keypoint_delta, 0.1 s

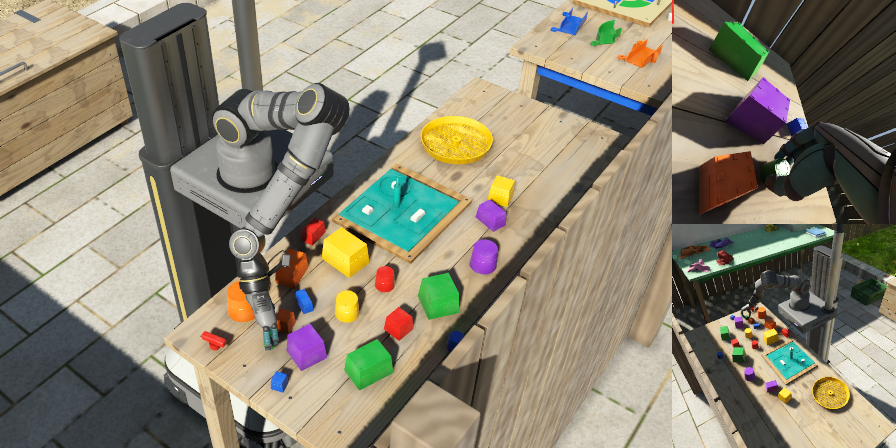R -161 1311 1025, 0 100 1, 25 1 -97, 19, tips 13 24 104, 18 55 105, 3 56 105. Base. Camera 1335, -1 69 72, 100 2 0

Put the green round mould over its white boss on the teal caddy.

R501498500502501485495500513t501510497i499494498m500497499 B500500500
